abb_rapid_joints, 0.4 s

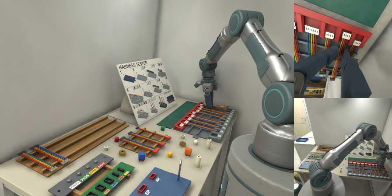R joints 58 53 79 -17 50 135, 337 -585 27, -19 -12 -98, -2 -99 12, 13. Torso joints 129. Base. Camera 166 756 466, 38 -87 -31, -90 -42 8
MoveAbsJ [57.6,52.6,78.6,-16.8,49.8,135.4], vmax, fine, tool0;
g_MoveTo 13.5;
Set_torso [128.6];
Set_base [0.0,0.0,0.0];

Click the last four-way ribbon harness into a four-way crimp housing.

MoveAbsJ [61.6,48.9,85.9,-6.7,39.5,126.0], vmax, fine, tool0;
g_MoveTo 8.2;
